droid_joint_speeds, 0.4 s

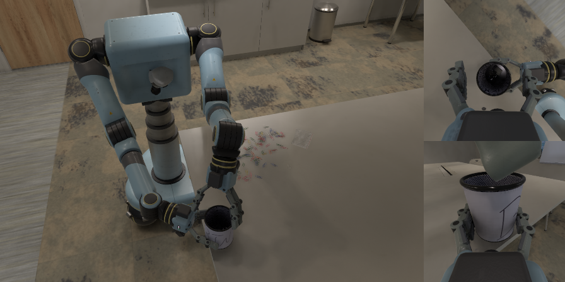R joints 61 -14 34 77 -43 -90, 779 100 798, 57 82 -10, 82 -57 1, 78. L joints 82 -10 43 9 -88 -33, 787 78 890, 42 -28 -86, -67 -74 -9, 104. Torso joints 253. Camera 1261 -36 1614, -72 17 -67, 25 97 -2

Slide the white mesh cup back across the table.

[0.00, 0.00, 0.01, 0.00, 0.00, 0.00, 0.33, -0.09, 0.08, -0.08, 0.19, 0.05, 0.00, 0.00, 0.000]
